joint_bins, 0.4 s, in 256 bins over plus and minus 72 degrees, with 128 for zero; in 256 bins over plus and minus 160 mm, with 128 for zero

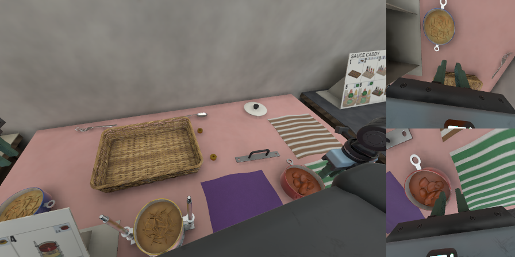R joints 125 112 -118 121 78 -80 23, 259 -542 884, 1 0 -100, -21 -98 0, 24. L joints 127 55 -106 88 -81 88 -68, 534 378 1022, 0 0 -100, 99 -15 0, 21. Torso joints 452. Base. Head -18 46. Camera 163 -25 1368, 66 -22 -72, -31 -95 0

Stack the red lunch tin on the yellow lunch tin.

130 128 124 128 127 129 128 56 123 132 123 117 126 121 111 49 128 128 128 128 128 128
